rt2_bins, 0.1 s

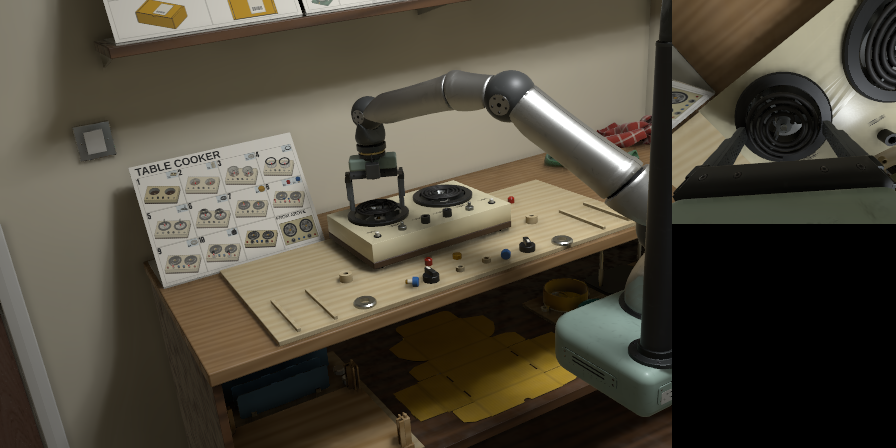R 628 290 114, 1 -1 -100, -52 -85 0, 108. Base. Camera -776 1033 690, 85 -38 -36, -45 -89 -11

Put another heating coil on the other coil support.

0 128 128 125 128 128 128 27 128 128 128
